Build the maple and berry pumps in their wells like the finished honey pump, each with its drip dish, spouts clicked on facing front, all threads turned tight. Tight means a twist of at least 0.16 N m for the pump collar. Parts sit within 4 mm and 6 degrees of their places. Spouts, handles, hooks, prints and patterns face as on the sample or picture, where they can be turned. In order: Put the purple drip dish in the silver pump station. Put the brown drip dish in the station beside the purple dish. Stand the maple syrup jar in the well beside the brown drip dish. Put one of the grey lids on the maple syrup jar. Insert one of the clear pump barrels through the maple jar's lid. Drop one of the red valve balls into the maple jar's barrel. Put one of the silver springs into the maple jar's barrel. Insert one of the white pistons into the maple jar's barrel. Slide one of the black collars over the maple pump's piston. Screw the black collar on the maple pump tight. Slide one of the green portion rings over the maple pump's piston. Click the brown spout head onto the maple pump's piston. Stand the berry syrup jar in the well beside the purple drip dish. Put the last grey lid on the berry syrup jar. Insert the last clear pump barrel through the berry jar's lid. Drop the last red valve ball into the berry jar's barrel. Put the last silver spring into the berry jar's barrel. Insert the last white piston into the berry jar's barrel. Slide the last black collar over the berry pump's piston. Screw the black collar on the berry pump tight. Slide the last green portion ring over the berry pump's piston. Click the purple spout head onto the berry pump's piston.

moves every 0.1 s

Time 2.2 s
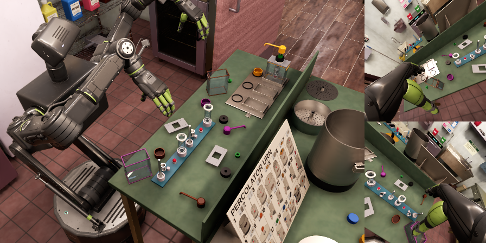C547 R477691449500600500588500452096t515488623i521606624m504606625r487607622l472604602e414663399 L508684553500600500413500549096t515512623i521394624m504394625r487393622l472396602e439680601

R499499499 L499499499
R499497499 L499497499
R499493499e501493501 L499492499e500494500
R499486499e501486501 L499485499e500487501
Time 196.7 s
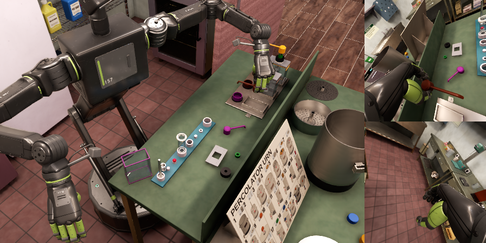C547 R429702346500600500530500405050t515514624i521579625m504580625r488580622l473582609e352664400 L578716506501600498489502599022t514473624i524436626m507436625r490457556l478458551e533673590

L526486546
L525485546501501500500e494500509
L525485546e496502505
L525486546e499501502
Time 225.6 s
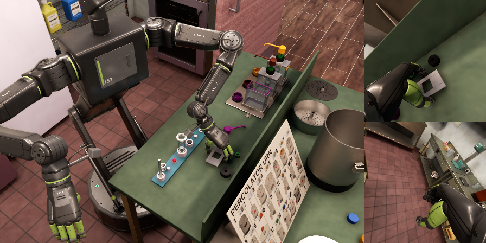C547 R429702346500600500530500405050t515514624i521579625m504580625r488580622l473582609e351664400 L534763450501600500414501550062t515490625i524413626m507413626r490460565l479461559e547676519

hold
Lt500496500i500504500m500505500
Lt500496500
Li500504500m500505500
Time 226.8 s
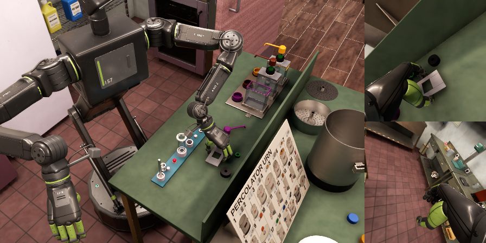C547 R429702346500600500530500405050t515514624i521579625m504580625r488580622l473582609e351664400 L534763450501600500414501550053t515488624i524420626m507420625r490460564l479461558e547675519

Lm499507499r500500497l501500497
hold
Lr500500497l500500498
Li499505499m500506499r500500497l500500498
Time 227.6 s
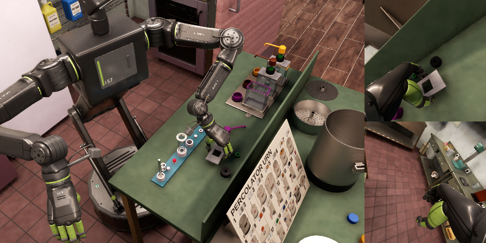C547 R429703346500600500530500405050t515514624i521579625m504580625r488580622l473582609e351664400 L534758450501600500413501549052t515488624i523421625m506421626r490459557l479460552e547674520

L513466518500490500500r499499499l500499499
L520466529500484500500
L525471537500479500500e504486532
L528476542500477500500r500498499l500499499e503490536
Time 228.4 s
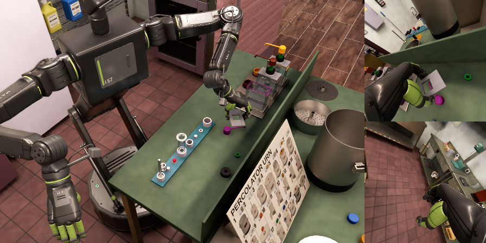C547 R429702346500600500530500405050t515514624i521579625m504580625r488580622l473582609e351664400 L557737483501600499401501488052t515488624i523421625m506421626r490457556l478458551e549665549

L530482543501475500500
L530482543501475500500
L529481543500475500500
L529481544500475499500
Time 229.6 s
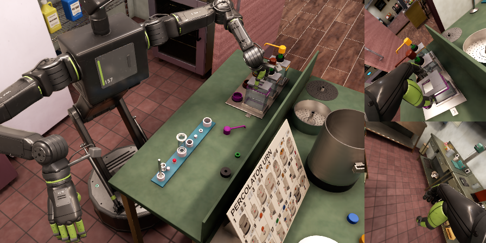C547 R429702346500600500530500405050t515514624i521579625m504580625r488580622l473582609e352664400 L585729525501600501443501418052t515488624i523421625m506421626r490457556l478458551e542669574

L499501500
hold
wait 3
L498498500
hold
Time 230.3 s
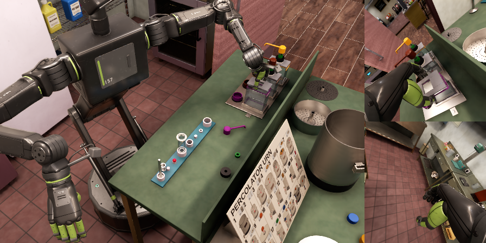C547 R429702346500600500530500405050t515514624i521579625m504580625r488580622l473582609e352664400 L585729524501600501443501418052t515488624i523421625m506421626r490457556l478458551e543669573

hold
L499499500
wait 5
L499500501
L500501501501500501500
L500503501
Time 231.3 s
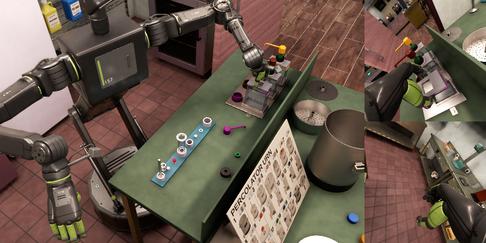C547 R429702346500600500530500405050t515514624i521579625m504580625r488580622l473582609e352664400 L585730524500600501443501418052t515488624i523421625m506421626r490457556l478458551e543669573

L500504501500501501500
L499504501500501501500
L499504501
L499504501
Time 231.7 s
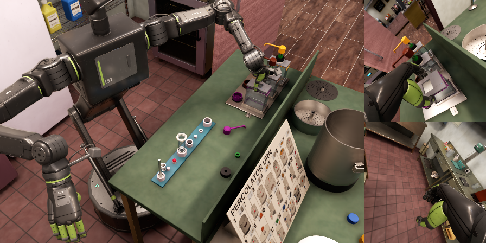C547 R429702346500600500530500405050t515514624i521579625m504580625r488580622l473582609e352664400 L585732524499600502442501419052t515488624i523421625m506421626r490457556l478458551e543670573

L499503501
L499502501t500495500i500503500m500503499
Lt500501500i500501500m500501500
Lt500502500i500498500m500498500
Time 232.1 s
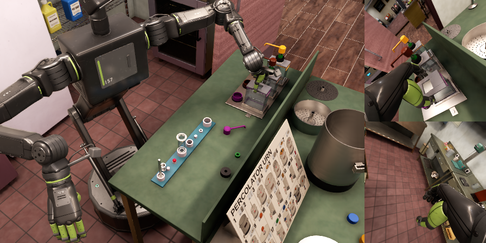C547 R429702346500600500530500405050t515514624i521579625m504580625r488580622l473582609e352664400 L585733525499600502442501419053t515489625i524421625m506421625r490457556l478458551e543670573

Lt500504500i500495500m500495500
Lt500506500i500491500m500490500r500501502l500501501
Lt500505500i500493500m500492500r500503503l501503503
Lt500502500m500496500r500501505l500501504
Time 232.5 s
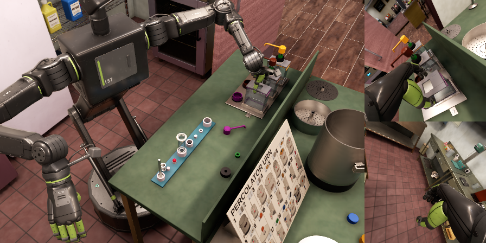C547 R429702346500600500530500405050t515514624i521579625m504580625r488580622l473582609e352664400 L585733525499600502442501419067t515495625i524413625m506412626r490458557l478459552e543670573

Lr500501503l500501503
Lr500499505l501501506
Lr500501505
Lr500501505
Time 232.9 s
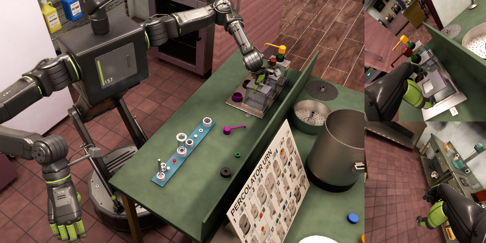C547 R429702346500600500530500405050t515514624i521579625m504580625r488580622l473582609e352664400 L585733525499600502442501419068t515495625i524412625m506412626r490459563l479461558e543670573

hold
hold
L499493500
L498486499500501500500
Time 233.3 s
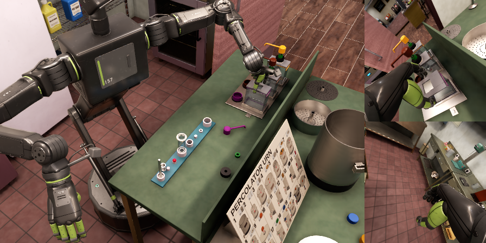C547 R429702346500600500530500405050t515514624i521579625m504580625r488580622l473582609e352664400 L585732524499600502442501419068t515495625i524412625m506412626r490460566l479461559e543670573

L492477494500504500500
L484472488500508500500t500495500i500506500m500506500
L473476479500513500500t500499500i500501500m500501500e500493499
L464485472500517500500t500492500i500504500m500504499r500500499l500500499e502491494
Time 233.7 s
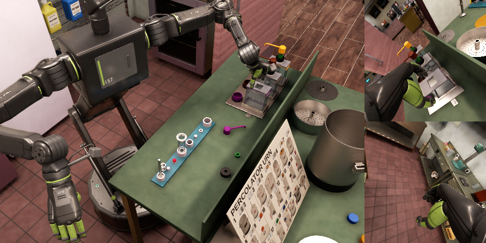C547 R429702346500600500530500405050t515514624i521579625m504580625r488580622l473582609e352664400 L581723521499600501435501424063t515492625i524415625m506415626r490460566l479461559e543668573

L459492468499520500500t500496500i500505500m500505500r500500501l500500501e503490490
L458496468499521500500i500505500m500505500r500500501e504491486
L459498468500521501500t500496500i500505500m500505500r500500501l500500501e506491482
L459499468500520501500i500504500m500504500
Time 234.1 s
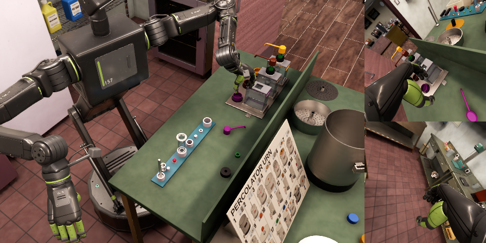C547 R429702346500600500530500405050t515514624i521579625m504580625r488580622l473582609e352665400 L561721505500600502413501450053t515488625i524420625m506420625r490460567l479461560e545664567

L459499468499520501500t500496500
L459500469499521501500t500494499i500503499m500504499r500500499l500500499
L459499468499521500500t499500500i500501500m500501500
L459499469499520500500t499500500i500499500e503486462
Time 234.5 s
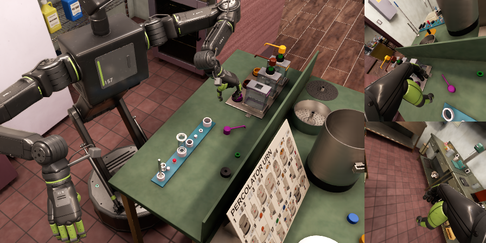C547 R429702346500600500530500405050t515514624i521579625m504580625r488580622l473582609e352664400 L546721492500600501403501476044t515482624i523424625m506424625r490460566l479461560e547660554

L459499468499520501500t500502500m500499500
L460499469500520500500m500499500
L459499469500521500500
L459498469499521500500
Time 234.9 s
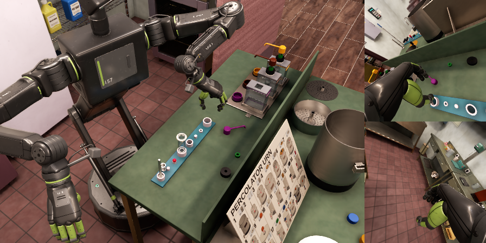C547 R429702346500600500530500405050t515514624i521579625m504580625r488580622l473582609e352664400 L526721476501600501401501511047t515484624i524422625m506423625r490460566l478461559e547655535

L459499468499521501500e491491457
L460499469499520501500e489491459
L462500470499520500500e486494460
L464503472500519500500
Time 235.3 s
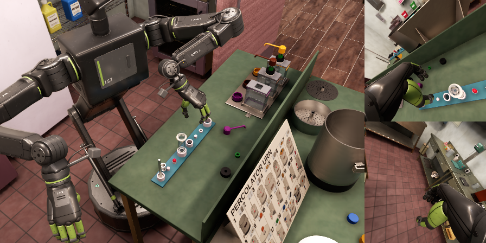C547 R429702346500600500530500405050t515514624i521579625m504580625r488580622l473582609e351664400 L508721461502600500409502541047t515484624i524422625m506423625r490460566l478461559e543652516

L471505477500515500500
L478507483499511500500
L487508491499507500500
L494508497
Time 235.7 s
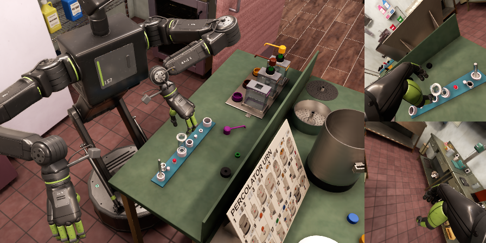C547 R429703346500600500530500405050t515514624i521579625m504580625r488580622l473582609e351664400 L498723453502600500417502556047t515484624i524422625m506423625r490460566l478461559e539653505

L499504501500501501500
hold
L500499502
hold
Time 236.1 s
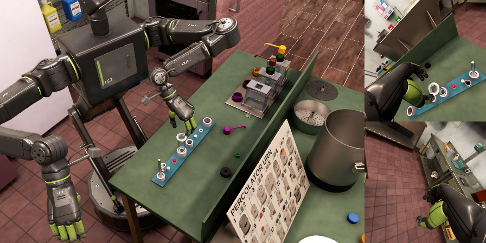C547 R429702346500600500530500405050t515514624i521579625m504580625r488580622l473582609e351664400 L497725453501600500418501557047t515484624i524422625m506423625r490460566l478461559e539654505

L500500501t500496500i500504500m500504500
L501505501499500500500i500502500m500502500
L501510502i500504500m500503500
L500514502t500497500i500501500
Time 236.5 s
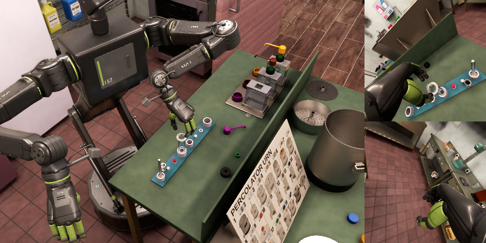C547 R429702346500600500530500405050t515514624i521579625m504580625r488580622l473582609e351664400 L498728453501600499418502557040t515480624i523426625m506426625r490460566l478461559e539656504

L500514502t500501500i500499500m500500501
L500512501t500496500i500501500m500502500
L500509501t500501500i500499500m500501500e498503496
L500505502t500496500i500502500m500502499
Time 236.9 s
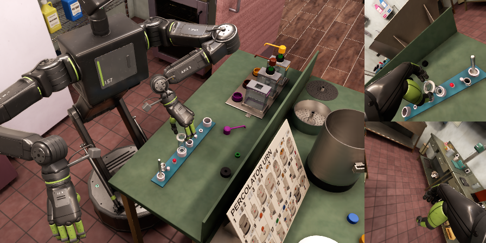C547 R429703346500600500530500405050t515514624i521579625m504580625r488580622l473582609e351664400 L498734453501600499418501557038t515479624i524426625m506427625r490460566l478461559e539659503

Lt500501500i500501500m500499500
Lm500499500
Lt500496500i500504500m500504500
Lt500496500i500504500
Lt500496500i500504500m500505500
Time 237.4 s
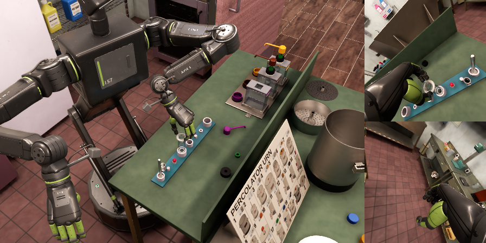C547 R429702346500600500530500405050t515514624i521579625m504580625r488580622l473582609e351664400 L498734453501600499418502557032t515476624i523430625m506430625r490460566l478461559e539659503

L500499501t500496500i500504500m500505500
Li500504500m500505500
Lt500496500i500504500m500505500
Lt499501500i500504500m500499500
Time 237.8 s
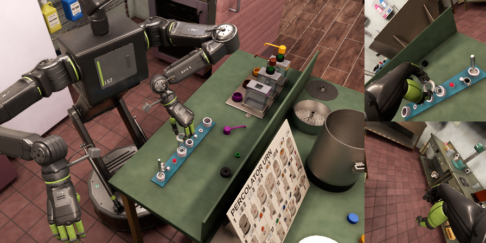C547 R429702346500600500530500405050t515514624i521579625m504580625r488580622l473582609e351664400 L498734453501600499418502557025t516474625i524434625m506434626r490460566l478461559e539659503

Li500505500m500499500
Lt500495499i500501500m500503499
Lt501489498i500501499m500505499r500499498l501499498
Lt501491498i500500499r500500497
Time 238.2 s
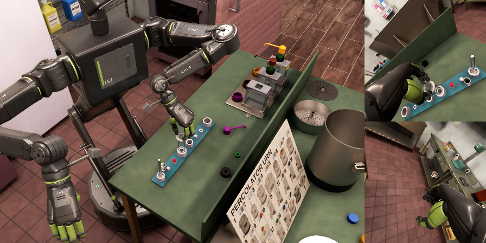C547 R429702346500600500530500405050t515514624i521579625m504580625r488580622l473582609e351664400 L498734453501600499418502557024t515473624i524435625m506435625r490460565l479461559e539659503

Lt501492498i499502499r500500497l501500497
Li499503499m500505498r500500497l500500498
Li499504499r500500497l500500498
Lr500500497l500500498
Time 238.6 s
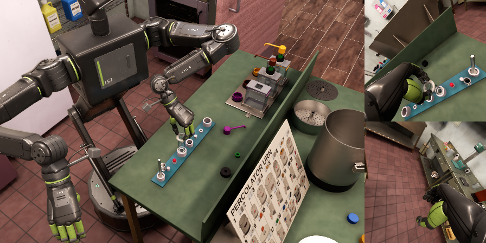C547 R429702346500600500530500405050t515514624i521579625m504580625r488580622l473582609e351664400 L498734453501600499418502557023t515473624i523435625m506434625r490460561l479461556e539659503

Lt501492498r500500497l501499498
Ll501499498
L501499502t501491498r500499498l500499498
Lr500499498
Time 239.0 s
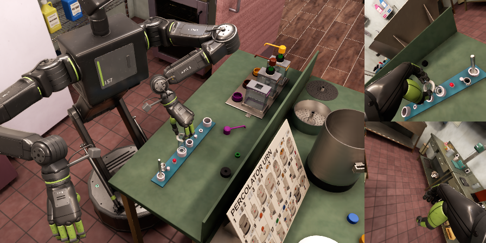C547 R429702346500600500530500405050t515514624i521579625m504580625r488580622l473582609e351664400 L498734453501600499418502557023t516473624i523435625m506435625r490460559l479460553e539659503

L501499502t500491498l500499498
Lm500505498r499499498
hold
hold
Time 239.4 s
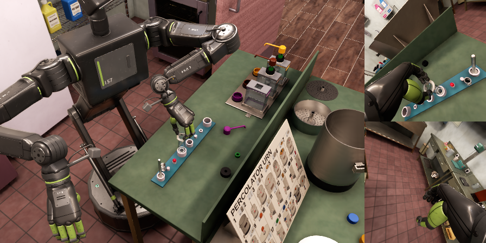C547 R429702346500600500530500405050t515514624i521579625m504580625r488580622l473582609e351664400 L498734453501600499418501557023t516473624i523435625m506435625r490458556l479459551e539659503

L500493501r500498499
L501485501
L504472503t500490498
L509462506
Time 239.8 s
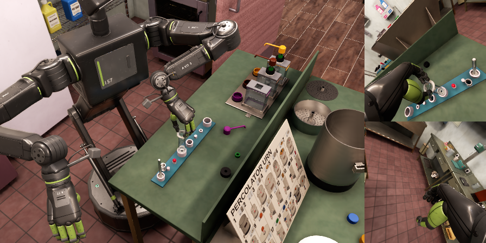C547 R429703346500600500530500405050t515514624i521579625m504580625r488580622l473582609e351664400 L499727453501600499418502557023t516473624i523435625m506435625r490457556l479459551e540656506

L522463513m500506498
L535469519i500504499e514485553
L543478524t501490497
L547484526
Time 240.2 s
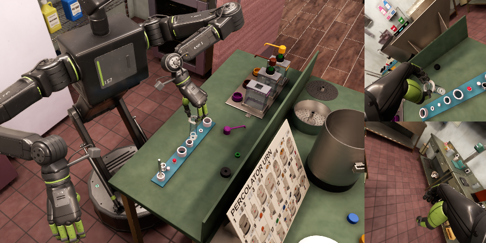C547 R429702346500600500530500405050t515514624i521579625m504580625r488580622l473582609e351664400 L512714461501600499418502557023t515472624i524435625m507435625r490457556l479459551e545650528

L546489528i499504499
L545490529
L544489531
L542489533
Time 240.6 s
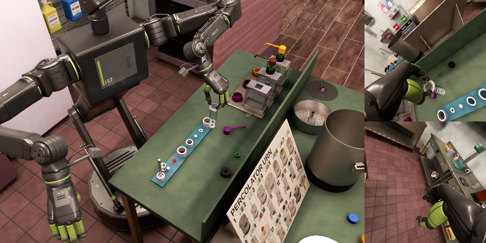C547 R429702346500600500530500405050t515514624i521579625m504580625r488580622l473582609e351664400 L532710473501600499418501557023t516472624i524435625m507435625r490457556l479459551e546657557

L541489535
L540489536
L539489537
L539489537
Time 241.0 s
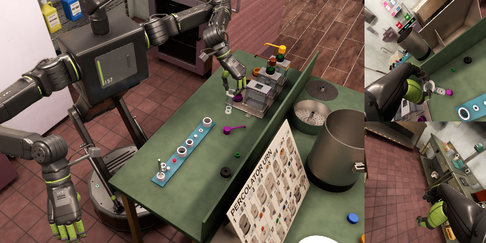C547 R429702346500600500530500405050t515514624i521579625m504580625r488580622l473582609e351664400 L547706487501600499418501557023t516472624i524435625m507435625r490457556l479459551e540668579

L539489537
L537490538
L537490539e482519521
L537489538e486518516
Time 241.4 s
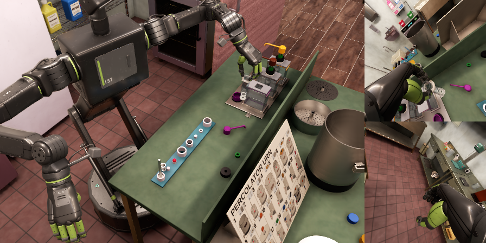C547 R429702346500600500530500405050t515514624i521579625m504580625r488580622l473582609e352664400 L566701505501600499418501557023t516472624i524435625m507435625r490457556l479459551e531677591

L536490537
L534493536
L529497531
L522501524
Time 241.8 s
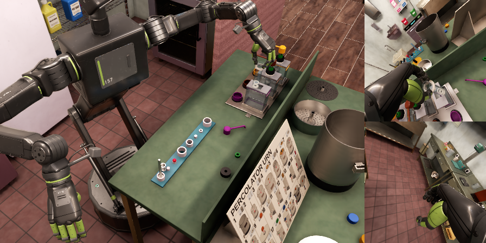C547 R429702346500600500530500405050t515514624i521579625m504580625r488580622l473582609e352664400 L581698521501600499418501557023t516472624i524435625m507435625r490457556l479459551e527682596

L513504514
L506506507
L501504503
hold
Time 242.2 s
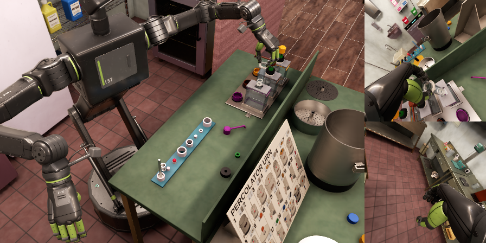C547 R429702346500600500530500405050t515514624i521579625m504580625r488580622l473582609e352664400 L585701525501600499418501557023t516472624i524435625m507435625r490457556l479459551e526683597

hold
hold
hold
L498499499
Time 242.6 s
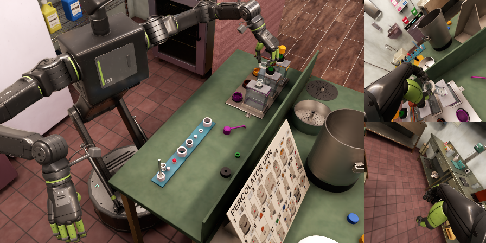C547 R429702346500600500530500405050t515514624i521579625m504580625r488580622l473582609e352664400 L585701525501600499418501557023t516472624i524435625m507435625r490457556l479459551e526683597

hold
L498498499
hold
hold
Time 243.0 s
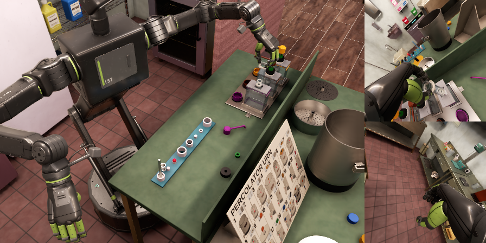C547 R429702346500600500530500405050t515514624i521579625m504580625r488580622l473582609e352664400 L585701524501600499418501557023t516472624i524435625m507435625r490457556l479459551e526683597

hold
hold
hold
hold
L499500501
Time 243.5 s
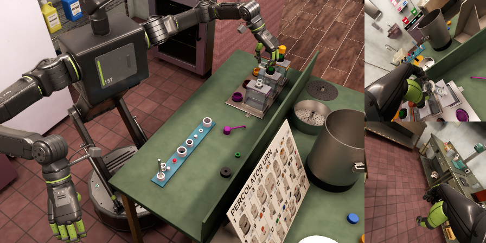C547 R429702346500600500530500405050t515514624i521579625m504580625r488580622l473582609e352664400 L585701524501600499418501557023t516472624i524435625m507435625r490457556l479459551e526683597

L499501501500499499500
L499502501
L499503501500499498500
L499503501
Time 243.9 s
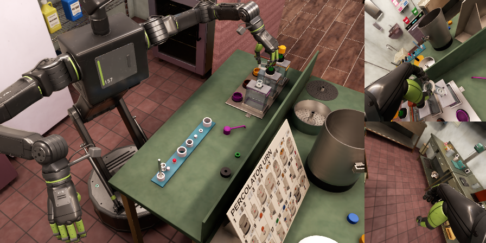C547 R429702346500600500530500405050t515514624i521579625m504580625r488580622l473582609e352664400 L585702525502600499417502556023t516472624i524435625m507435625r490457556l479459551e525683598

L498501500500499499500
L499500500
L499501500
L499502501e500504499
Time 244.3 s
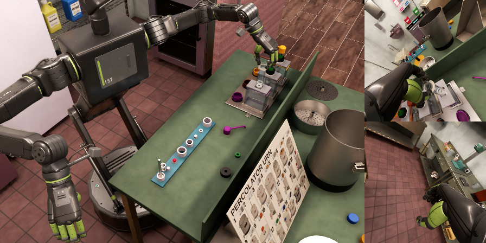C547 R429702346500600500530500405050t515514624i521579625m504580625r488580622l473582609e352664400 L585703524503600500417503555023t516472624i524435625m507435625r490457556l479459551e524683598

L499503501
L499503500
L499504500
hold
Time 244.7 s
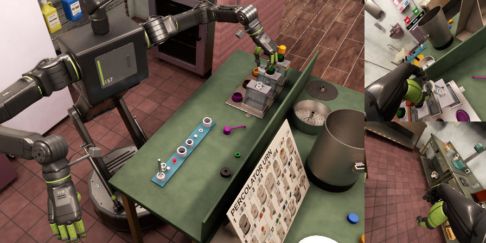C547 R429702346500600500530500405050t515514624i521579625m504580625r488580622l473582609e352664400 L585705524504600500417503555023t516472624i524435625m507435625r490457556l479459551e524685598

L499500500
hold
hold
hold
L499505501
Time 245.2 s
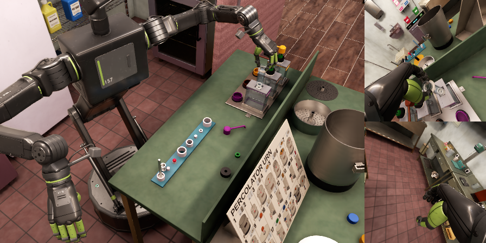C547 R429702346500600500530500405050t515514624i521579625m504580625r488580622l473582609e352664400 L585706524503600500417503555023t516472624i524435625m507435625r490457556l479459551e524685598

L499512501
L499518501
L499521501
L499523500t501490498m499507497
